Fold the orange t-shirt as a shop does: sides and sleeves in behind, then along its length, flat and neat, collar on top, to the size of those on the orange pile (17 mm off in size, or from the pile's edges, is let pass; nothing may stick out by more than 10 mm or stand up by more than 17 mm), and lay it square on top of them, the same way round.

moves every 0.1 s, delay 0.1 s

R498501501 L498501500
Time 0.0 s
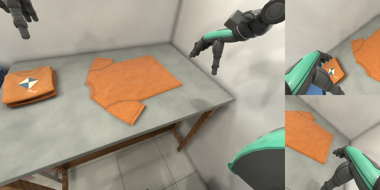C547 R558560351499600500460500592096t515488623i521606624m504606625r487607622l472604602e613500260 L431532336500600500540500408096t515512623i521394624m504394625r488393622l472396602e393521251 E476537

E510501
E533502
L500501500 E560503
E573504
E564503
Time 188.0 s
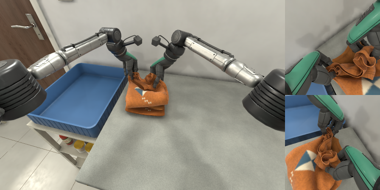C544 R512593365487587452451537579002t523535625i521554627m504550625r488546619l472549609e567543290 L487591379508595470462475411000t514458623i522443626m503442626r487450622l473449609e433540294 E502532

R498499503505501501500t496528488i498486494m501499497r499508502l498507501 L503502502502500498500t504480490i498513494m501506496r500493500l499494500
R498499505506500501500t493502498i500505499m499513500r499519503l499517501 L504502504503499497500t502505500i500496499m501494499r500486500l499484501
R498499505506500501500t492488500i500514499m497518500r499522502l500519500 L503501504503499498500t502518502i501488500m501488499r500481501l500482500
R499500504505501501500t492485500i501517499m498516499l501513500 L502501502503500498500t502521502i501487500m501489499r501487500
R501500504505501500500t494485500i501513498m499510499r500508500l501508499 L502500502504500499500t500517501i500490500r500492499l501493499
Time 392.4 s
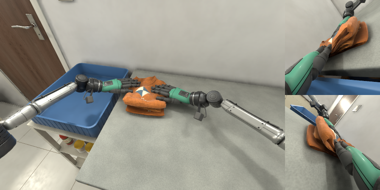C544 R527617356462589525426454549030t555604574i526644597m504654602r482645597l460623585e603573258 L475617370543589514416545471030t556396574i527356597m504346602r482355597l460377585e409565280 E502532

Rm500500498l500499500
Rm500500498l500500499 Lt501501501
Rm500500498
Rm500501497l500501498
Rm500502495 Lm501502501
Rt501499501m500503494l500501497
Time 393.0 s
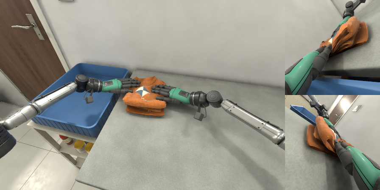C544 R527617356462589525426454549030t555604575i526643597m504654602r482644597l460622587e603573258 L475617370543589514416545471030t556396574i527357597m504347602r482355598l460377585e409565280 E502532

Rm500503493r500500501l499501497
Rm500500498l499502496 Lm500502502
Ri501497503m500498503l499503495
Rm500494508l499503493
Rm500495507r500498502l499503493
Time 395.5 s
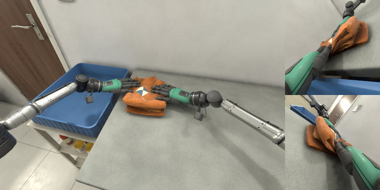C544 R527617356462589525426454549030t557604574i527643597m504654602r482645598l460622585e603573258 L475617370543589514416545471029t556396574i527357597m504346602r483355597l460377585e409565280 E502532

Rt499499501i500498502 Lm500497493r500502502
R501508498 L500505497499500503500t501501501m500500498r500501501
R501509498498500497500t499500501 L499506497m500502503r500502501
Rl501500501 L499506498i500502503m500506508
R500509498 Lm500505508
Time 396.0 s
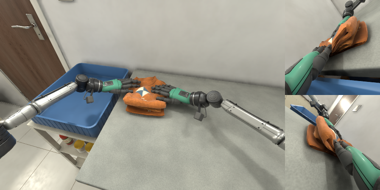C544 R527617356462589525425455549030t555604574i527644596m504654602r482645597l460623585e603573259 L475617370542590514415544471031t555396574i527356596m504345598r482355597l460377585e409565280 E502532

Ri500497503r500498501 L500506498m500503505r500502503
Rm501497503 L500506498499500503500m500501502
hold
R501509499l500499501 Lt502501501r500503503
Rt501499501
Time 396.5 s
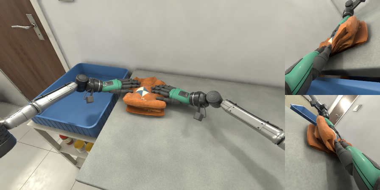C544 R527617356462589525425455549029t555604574i527644596m504653602r482645597l460623585e603573259 L475617370542590514415544471030t555396574i527356596m504346601r482355597l460377585e410564280 E502532

Li500503503
Ri500497504m500497503l500499501 Lm500502503
R500507498 L500505498i500503503
R500504498l500498501 L499502498
R501501498r499499502 L499499498i500503503
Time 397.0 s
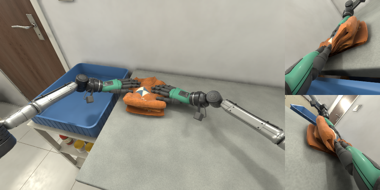C544 R527617356462589525425455549029t556604574i527643597m504653602r483645597l460623585e603573259 L475617370542590514415544471030t556396574i527357597m504346602r482355597l460377585e409564280 E502532

R501497498498500497500l500499501 L500495498
R501493498 L500492498m501502502e508492508
R500489499 L499488498
R500486499t500500501 L499485499
R500484498499500499500t500501500i500499500m500501500r501501499l500501499 L500485498500500501500t499500500i500499500m500499499r500499499
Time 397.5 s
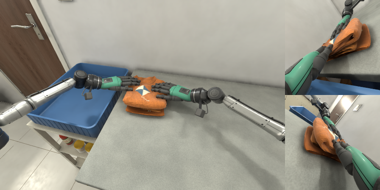C544 R527612355464591523424457550028t556603575i527641600m504651604r482644599l460622586e605569259 L475612369540591513414542471028t557397575i527359599m505349604r482357599l460377585e407560280 E502532

R500483498i500502498m500502498 L500484498500500501500t499499499i500498498m499498498r500498498
R501484499i500503497m500502498 L500484498
R500484499500500499500 L500485498i500498497
R500486498 L500487498i500497497
R500488498 L500488498500500501500
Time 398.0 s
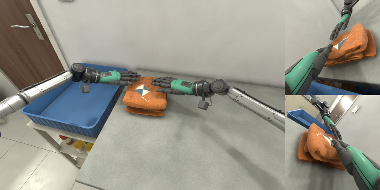C544 R527603355465591522424459550030t556604575i527643597m504653602r483645598l460623585e607566260 L475604369539591513414541471029t556396574i527358599m504346602r482355598l460377585e404557280 E502532

R500490499 L500491498
R500493499 L500493498i500499498
Li500500499
Li500501500
hold
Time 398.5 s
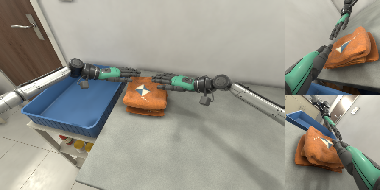C544 R527600355465591522424459550030t556604575i527643597m504653602r483645598l460623585e607565260 L475601369538591513413540471029t556396574i527357596m504346602r482355598l460377585e404555280 E502532

hold
R500501496500499500500 L500500494
R500500493 L500500490
R499500491500498500500 L499501487500501500500
R499500489500498500500 L500501484500502500500e501500500
R499501488500497500500 L500500483500502500500
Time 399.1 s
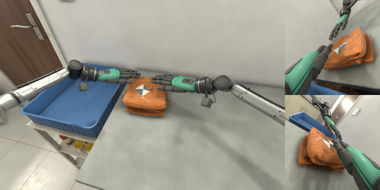C544 R527600352465591521422459548030t556604575i527643597m504653602r483645598l460623585e608565258 L475601365538591512413540472029t556396574i527357597m504346602r482355598l460377585e400555277 E502532

R499500488500497500500 L500500483500502500500
R499500487500497500500 L499501482500502500500
R499501486500497500500e500500502 L500500480500502500500
R499501485500497500500 L500500479500502500500
R499500485500497500500 L500501480500503500500
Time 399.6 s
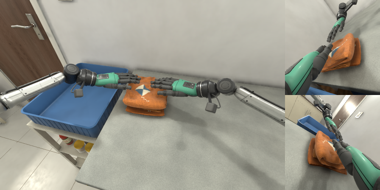C544 R527600346464591519420459543030t556604575i527643597m504653602r483645598l460623585e611563255 L475600355539592511412540475029t556396574i527357597m504346602r482355598l460377585e394555272 E502532

R499500485500497500500 L500500481500503500500
R499502485500497500500 L500500480500503500500
R499502484500497500500 L500501480500503500500e499500498
R499502484500496500500 L500502480500503500500e499500499
R499506484500496500500 L500506481500503500500e501503499
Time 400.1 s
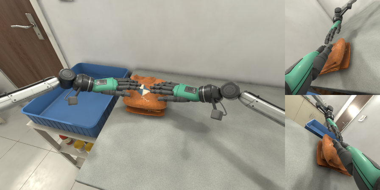C544 R526600338463591517417459538030t556604575i527643597m504653602r483645598l460623585e614563252 L475601346539591509411541480029t556396574i527357596m504346602r482355598l460377585e389554267 E502532

R499512485500497500500 L500512482499503500500e503507500
R499514490 L501513488e506508503
R500516495 L501515493500501500500e508509506
R500515498 L500515498
R500515499500499500500 L500516499
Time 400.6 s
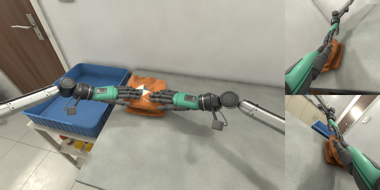C544 R526608334462591516416459536030t556604575i527643597m504653602r483645598l460623585e614565249 L475608341540591508410540483029t556396574i527357596m504346602r482355598l460377585e389556265 E502532

R500515499 L500515498500500499500
R500515498500500501500 L500514498
R500515498 L500514498
R500514499 L500513499
R499512499 L500513499500500499500
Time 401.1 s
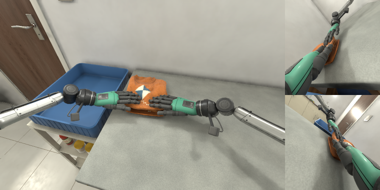C544 R526615334461591516417458535030t556604575i527644597m504654601r483645597l460623585e612569249 L475615341541591508411542483030t556396574i527357596m504346602r482355597l460377585e390560265 E502532

R499510499500500500500 L500511499i500500501
R500508498r499499501 L499508498m501501501l500500499
Lr500502502l500501500
R501504499i500499501m500498502r499498502 L500504499i500502503m501503502r500502503l500501500
Ri500498501m500498503r499497503l500499502 Ll500501499
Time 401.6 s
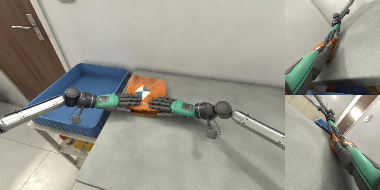C543 R525617334460590517417456535031t556604575i527644596m504655600r482646596l460624584e611570249 L475617341543590509412544483031t556396574i527355595m504345601r482354596l460378586e391562265 E502532

Rm500497503 Li500503503r500502503l500501499
Rl500498502 Li501501501m500502503r500503503l500501499
Ri500499502r500497503 Li500502501m500502503l500500498
Ri500499502r500497504 Li500502502l499499496
Rm500497503 Li500503503l499498495
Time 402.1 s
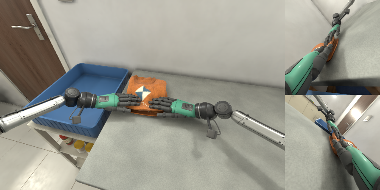C544 R525617335460590517417456535030t556604575i527644596m504654601r482645596l460623585e611570249 L476617341543590509412544483030t556396574i527356596m505347601r483355597l460377586e391562265 E502532

Ll499496492
L499504498m500502503r500503503l499497494
Ri500498502m501498503r499497503l501499502 Li500502503l499499498
Ll500501502
Ll501502505
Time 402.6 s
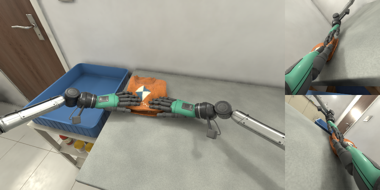C544 R525617335460590517417456535029t556604575i527643597m504653602r482645597l460623585e611570249 L476617341543590508412544483030t556396574i527356597m505347602r483355597l459374579e391562265 E502532

Ll501502505
Lr500503504l501503505
Ri500499501 Ll500503504
Rl500498500
Li500503502m499502502l500502502
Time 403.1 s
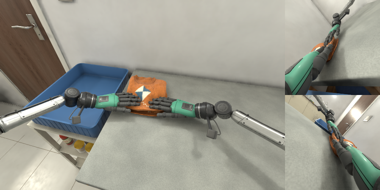C544 R525617335460590517417456535029t556604575i527643597m504653602r482645597l460623586e611570249 L476617341543590509412544483029t556396574i527356597m505347602r483355598l460377585e391562265 E502532

Rl500499500 L499505499r499503503
R501506499i500500501l500499501 L499506499i500502502m499502501l501501502
R501507499l500498503
R501508499l500498502 L499507498
R501508499 L499508498
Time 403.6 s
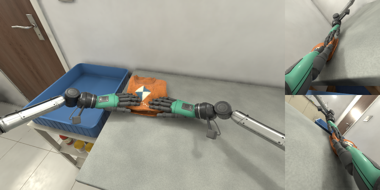C543 R525618335460590518417456535030t556604575i527644596m504654602r482645597l460622585e611571249 L475617341543590509412544483029t556396574i527357597m504347601r482355597l460377585e391562265 E502532

R501508498l500499501 L499508499m500502502
R500508498m500497503 L499508499
Rr499497504l500499502 Lr500503504l500501501
Rl500498503 Lm500502503
R501507499m500496504
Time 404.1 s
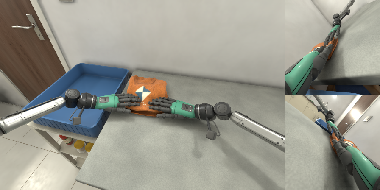C543 R525618335459590518417455534031t556604575i527645596m504654601r482646596l460623584e611571249 L476618341544590509412544483030t556396574i527356596m504346601r482354597l460377585e391563265 E502532

Rm500496505r500496505 Lr500504505
Lm500503504l501502501
L499506499i500503504r500504504
R501503498i501498501r500495505 L499503499r500504504
R501499498m501495505 L499499499l500502502
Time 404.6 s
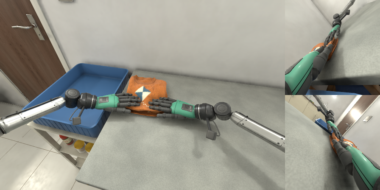C543 R525618335459589518417455535030t556604575i527644596m504654602r482645598l460623585e611571249 L476617341544590509412544483030t556396574i527356597m504347602r482355598l460377584e391563265 E502532

R500494499i500497502 L499494499499500503500r500504503
R500490499r499497503l501499502 L499490499l500502503
R501487499m500498502r499498502 L499487499e503492509
R501484498499500498500m500499501r499499501 L500485498499500502500i500501501r500501501
R501483498i500501500m500501499r500500499l500501499 L500484498i500500499m500499499l500499499
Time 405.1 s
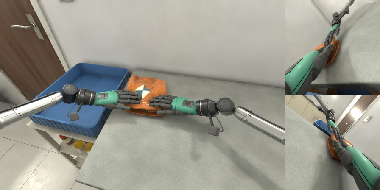C544 R525611334461591516416458535027t556604575i527641598m505650605r482642601l461622587e613567249 L475611340541591508411542483027t556396574i527359600m504349605r482359600l460379587e389558265 E502532

R501483499m500503497r500502497l499501498e498493509 L499484499i500498497m500498498r500498499l500498498
R501487499499500499500i500502499r501503497 L499486499500500501500m500498498r500498498
R502489499499501499500 L498487499500499501500r500497498
R505490500l500499501 L496489500499499501500m500500499
R509490502500502499500l500502497 L493490501499498501500m500500499r500499499
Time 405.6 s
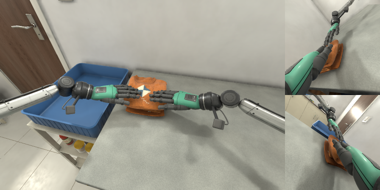C544 R527604334463591516416459536030t556604575i527644597m505653603r483645598l460620589e615563249 L474604341539592508410540482029t556396574i527357597m504347603r482355597l460377585e388555265 E502532

R513492503500503498500 L490491502500497502500m500500499r500499499
R515493503499503498500i500500499 L488491502500497502500r500498498
R517494504499503499500 L487493502500497501500r500498498
R518496505499503499500i499500500 L486494503500497501500r500498498
R518498504500503499500 L487496503500497501500
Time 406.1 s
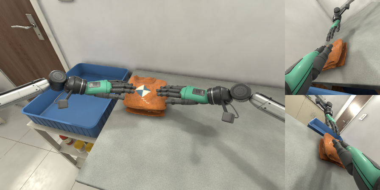C544 R535600337466593516417462541029t556604575i527644596m505653603r483645598l461620589e617560248 L468599343537593509410538477029t556396574i527357597m504347602r482354597l460377585e385552263 E502532

R516498504500503499500i500500501 L488497503500497501500
R514500503499503499500 L489498502500497501500
R511500502500502499500 L492499501500498501500
R506500500500501499500 L495500500500499501500
R502500499
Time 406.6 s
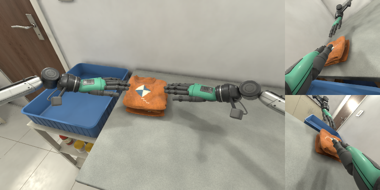C544 R542600339468593517418464545029t556604575i527644597m505653603r483645598l461620589e618558246 L463598345534593511411536473029t556396574i527357597m504347602r482354597l460377585e384550261 E502532

hold
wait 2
R503501500500501500500
R507502501
R510504502
R510504502500501499500
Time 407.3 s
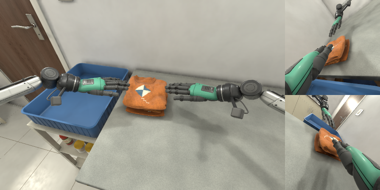C544 R544600340468593517419464546029t556604575i527644597m505653603r483645598l461620589e618559246 L463598345534593511411536473029t556396574i527357597m504347602r482354597l460377585e384550261 E502532

R510505502
R510506502500501499500
R509507502
R507508502500502500500
R504510501
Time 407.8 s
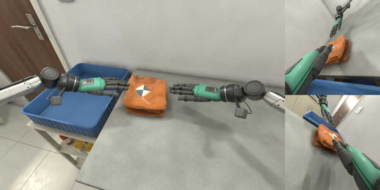C544 R549603342470594517419465547029t556604575i527644597m505653603r483645598l461620589e618559245 L463598345534593511411536473029t556396574i527357597m504347602r482354597l460377585e384550261 E502532

R502511500500502499500
R499512500500502499500
R497513499500503500500e493507509
R496514499e493507509
R494513500
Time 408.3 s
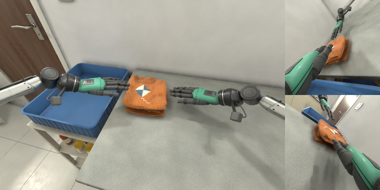C544 R549610343471594518421466551029t556604575i527644597m505653603r483645598l461620589e618561246 L463598345534593511411536473029t556396574i527357597m504347602r482354597l460377585e384550261 E502532

R491511500
R490508500
R489506499
R489504499
R490503499500501500500
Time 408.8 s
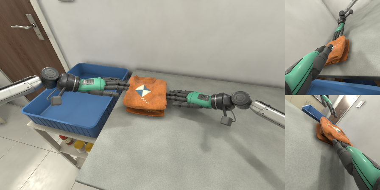C544 R544614343471594518421466551029t556604575i527644597m505653603r483645598l461620589e615563248 L463598345534593511411536473029t556396574i527357597m504347602r482354597l460377585e384550261 E502532

R491502500
R492501500
R494500499m500501499
R496500498
Ri500500499
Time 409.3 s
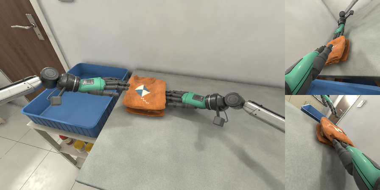C544 R540615344471594518421466551030t556604575i527644597m505653602r483645598l461620589e614564249 L463598345534593511411536473029t556396574i527357597m504347602r482354597l460377585e384550261 E502532

Ri500500499
Ri500500498
Ri500500499m499500500
Ri501500498
Ri501500497
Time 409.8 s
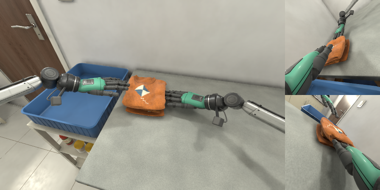C544 R539615344471594518421466551028t556604575i526641601m504654602r483645598l461620589e614564249 L463598345534593511411536473029t556396574i527357597m504347602r482354597l460377585e384550261 E502532

Ri501504491
Ri501504492
Ri501504495m501500500
Ri500501502
Ri500501501
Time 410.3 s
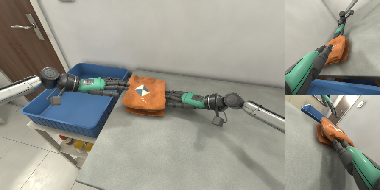C544 R539615343471594518421466551031t556604575i527645593m504653602r483645598l461620588e614564249 L463598345534593511411536473029t556396574i527357597m504347602r482354597l460377585e384550261 E502532

Ri500498504
hold
R500500499
R500498499
R500495499
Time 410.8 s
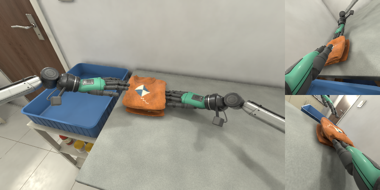C544 R539615344471594518421466551030t556604575i527644597m504653602r483645598l461621588e614564249 L463598345534593511411536473029t556396574i527357597m504347602r482354597l460377585e384550261 E502532

R501494499
R502494498
R506495498
R509496498
R511498498
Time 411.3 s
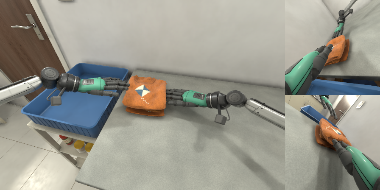C544 R541612344471594518421466551030t556604575i527644597m505653602r483645598l461621588e616562248 L463598345534593511411536473029t556396574i527357597m504347602r482354597l460377585e384550261 E502532

R511499498
R511500498
R509500498
R507500499
R506499499 L500500499
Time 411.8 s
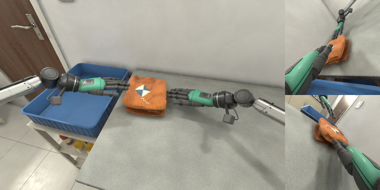C544 R546611343471594518421466551030t556604575i527644597m505653602r483645598l461621588e617562246 L463598345534593511411536473029t556396574i527357597m504347602r482354597l460377585e384550261 E502532

R504496499500501499500 L500497501500498501500
R501493500 L500494504499497502500
R500489500500502498500 L500491505499496503500
R500487501499503498500 L501489507500496504500
R499485502499504498500 L502488508500495504500e508492514
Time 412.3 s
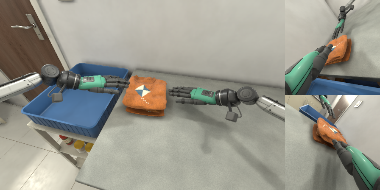C544 R548607344474595518422468553030t556604575i527644597m505653602r483645598l461621588e618559246 L463595347531595511411532469029t556396574i527357597m504347602r482354597l460377585e384548262 E502532

R498483503499504498500e497494512 L502487509499494504500
R499482503499504497500 L502486510498493504500
R499481504498505497500 L503485511498493505500
R499482505497505498500 L503486511498493505500
R498481506497505498500 L504486511497493504500
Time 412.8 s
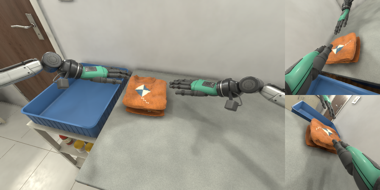C544 R547598346479596517425473561030t556604575i527644597m505653602r483645598l461621588e618554249 L463588353521597511413524457029t556396574i527357597m504347602r482354597l460377585e387542267 E502532

R497482506496506497500 L504487512497493504500
R496482507496506497500 L505488513496493504500
R494482509496506498500 L506488513496492503500
R493483511495506498500 L507488512496492503500
R491484511495506498500 L508489511496493503500
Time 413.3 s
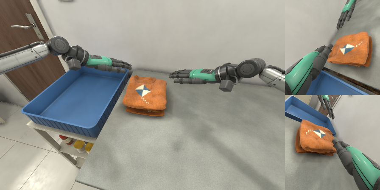C544 R545588351485598511431481570030t556604575i527644597m505653602r483645598l461621588e615552257 L466582361514599506418515444029t556396574i527357597m504347602r482354597l460377585e393537274 E502532

R489484512495507498500 L508490511496493503500
R488484513495507499500 L509490511496493502500
R488485513494507499500 L509491510495493502500
R488487513494506499500 L510492510495493502500
R487488514495506499500 L510493509496494502500
